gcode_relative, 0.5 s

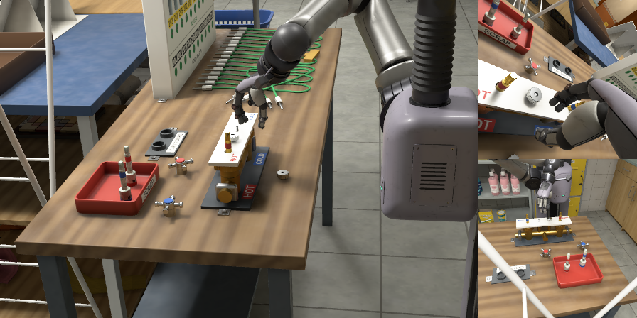R 384 -133 939, -1 0 -100, 84 -55 -1, 35, tips 12 15 105, 20 63 105, 6 63 106, -8 34 55. Base. Camera 168 1147 1495, 17 -88 -44, -99 -16 -6

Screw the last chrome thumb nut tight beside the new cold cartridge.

G91 G1 X-28.3 Y-7.3 Z-12.6 A0.1 B-0.2 C58.6 S35.7
